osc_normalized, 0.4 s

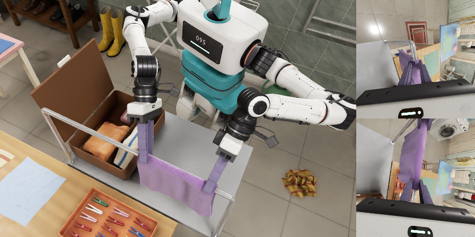R 604 217 362, 44 47 -77, 75 27 60, 22. L 536 405 363, 59 12 -80, 75 27 60, 22. Base. Camera 829 547 1066, -44 -42 -79, -72 69 4

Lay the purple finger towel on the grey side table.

[-0.021, -0.012, 0.027, 0.007, -0.007, -0.009, 0.70, -0.019, -0.002, 0.022, -0.001, 0.006, 0.000, 0.70, 0.000, 0.000, 0.000]
